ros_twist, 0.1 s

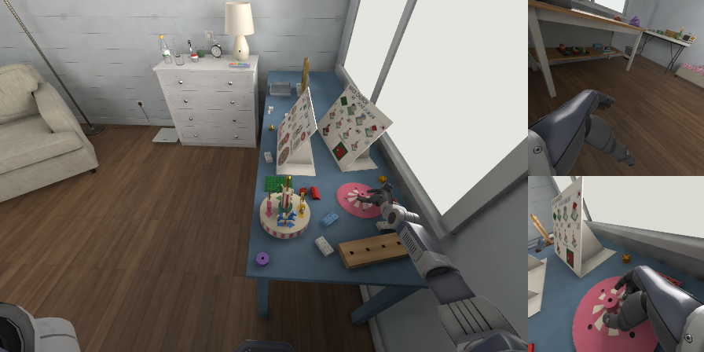R 690 -391 801, 60 48 -64, 62 -78 1, 34, tips 15 13 125, 15 80 126, 6 43 74, -10 40 66, -22 39 59. L 46 438 629, 37 67 -65, 87 -49 0, 96, tips 15 12 123, 21 -106 124, 4 -106 125, -13 -107 122, -28 -104 102. Base. Head 3 45. Camera 114 4 1471, 71 4 -71, 5 -100 0

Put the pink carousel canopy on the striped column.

right_twist: {linear: {x: 0.011, y: 0.009, z: -0.009}, angular: {x: 0.01, y: 0.02, z: 0.03}}
right_gripper: {position: 0.029}
right_thumb: {thumb_x: -0.001, thumb_y: 0.012, thumb_z: 0.000}
right_index: {index_x: 0.000, index_y: -0.016, index_z: 0.000}
right_middle: {middle_x: 0.000, middle_y: 0.000, middle_z: 0.000}
right_ring: {ring_x: 0.000, ring_y: 0.000, ring_z: 0.000}
right_little: {little_x: 0.000, little_y: 0.000, little_z: 0.000}
left_twist: {linear: {x: 0.000, y: 0.000, z: 0.000}, angular: {x: 0.00, y: 0.00, z: 0.00}}
left_gripper: {position: 0.096}
left_thumb: {thumb_x: 0.000, thumb_y: 0.000, thumb_z: 0.000}
left_index: {index_x: 0.000, index_y: 0.000, index_z: 0.000}
left_middle: {middle_x: 0.000, middle_y: 0.000, middle_z: 0.000}
left_ring: {ring_x: 0.000, ring_y: 0.000, ring_z: 0.000}
left_little: {little_x: 0.000, little_y: 0.000, little_z: 0.000}
cmd_vel: {linear: {x: 0.000, y: 0.000}, angular: {z: 0.00}}
head: {pan: 0.00, tilt: 0.00}
